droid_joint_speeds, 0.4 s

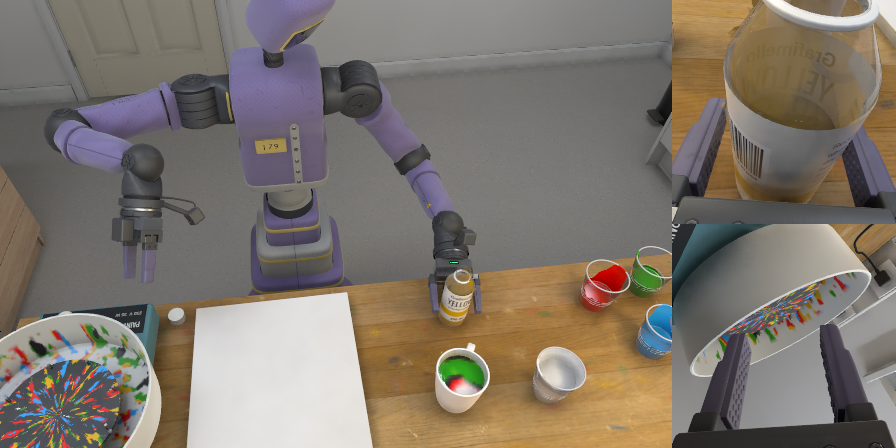R joints 108 72 -88 126 -122 80 -78, 423 -246 207, 69 -15 -70, 56 73 40, 43. L joints 1 33 11 100 -113 21 -34, 452 298 54, 97 -14 -17, -14 -99 0, 68. Torso joints 280. Camera 968 26 882, -67 6 -74, 11 99 -1

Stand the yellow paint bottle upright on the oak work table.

[0.00, 0.00, 0.00, 0.00, 0.00, 0.00, 0.00, 0.37, -0.03, 0.00, 0.02, 0.03, 0.00, 0.00, 0.01, 0.00, 0.000]
